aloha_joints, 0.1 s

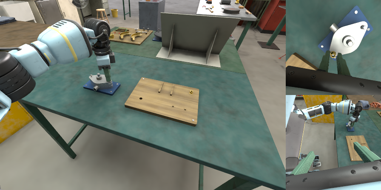R joints 114 48 -21 120 -57 91 -6, 345 -166 397, 14 81 -57, 98 -4 19, 110. L joints 119 29 -83 54 -94 95 139, 666 288 71, 0 -1 -100, 91 41 0, 20. Torso joints 375. Camera 207 18 423, 72 16 -68, 22 -98 0
[2.083, 0.512, -1.445, 0.942, -1.638, 1.665, 2.424, 0.18, 1.990, 0.844, -0.360, 2.090, -0.990, 1.581, -0.110, 1.00, 0.375]

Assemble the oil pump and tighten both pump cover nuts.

[2.083, 0.512, -1.445, 0.944, -1.639, 1.665, 2.443, 0.18, 1.990, 0.844, -0.360, 2.090, -0.990, 1.581, -0.111, 1.00, 0.375]
